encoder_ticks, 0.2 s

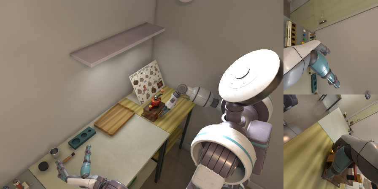R joints 17 46 -4 106 79 -73 -86, 578 -353 848, 39 0 -92, -1 100 -1, 73, tips 21 -5 153, 22 121 155, 9 54 93. L joints 15 20 48 134 49 -66 97, 540 543 1251, 88 -47 11, -47 -80 36, 119, tips 21 14 152, 30 -130 154, 6 -130 154. Torso joints 529. Base. Camera 38 754 2001, 46 -63 -63, -79 -62 4
2246,2567,2004,3257,2942,1223,1067,73,21,-5,153,22,121,155,9,54,93,2223,2275,2594,3569,2607,1294,3153,119,21,14,152,30,-130,154,6,-130,154,529,0,0,2048

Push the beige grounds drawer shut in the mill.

2254,2565,1999,3251,2941,1221,1067,73,22,-5,153,21,121,155,9,55,92,2223,2275,2594,3568,2607,1294,3153,119,21,13,152,30,-130,154,6,-130,154,529,0,0,2048
